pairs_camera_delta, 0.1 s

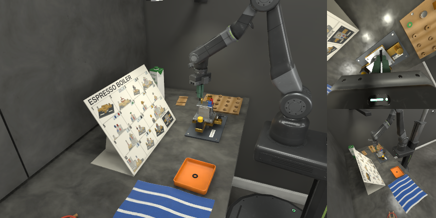R 196 -75 1212, 4 89 46, 82 -29 49, 4. Base. Camera 664, -4 -88 -46

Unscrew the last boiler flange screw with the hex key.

position x=+0 y=+0 z=+0 rotation rx=+1.2 ry=+26.6 rz=+13.9 grip=-4 | base forward=+0 left=+0 turn_left=+0.0
